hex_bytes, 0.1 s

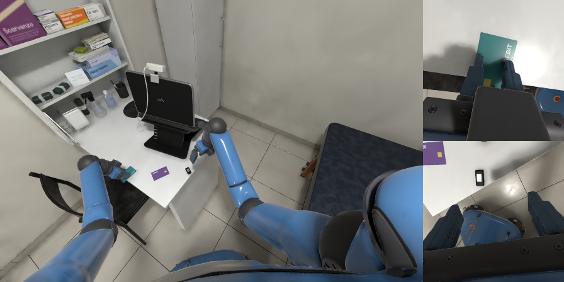R -48 676 458, -30 95 8, 76 18 62, 94. L -452 807 435, 20 93 32, 84 1 -54, 30. Camera 824, 0 78 63, 100 0 0

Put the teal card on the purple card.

7FF8008008008008000008128007D18008008004D6
